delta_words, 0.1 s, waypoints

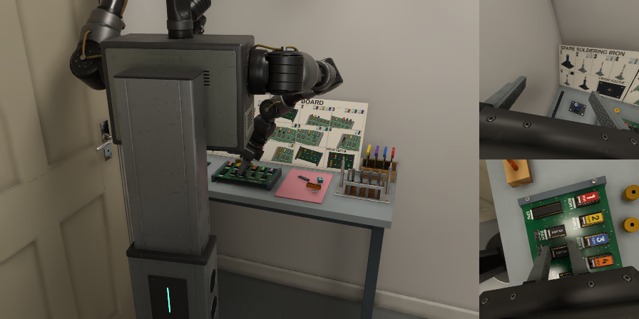R 4 703 1566, -38 91 15, 36 0 93, 30. L -192 252 1650, -17 60 78, 90 41 -12, 110. Base. Camera 749, 0 39 92, 100 1 0

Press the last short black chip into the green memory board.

R right 1 tipaway 0 open 9 L up 1 near 1 tipaway 0 B500500499
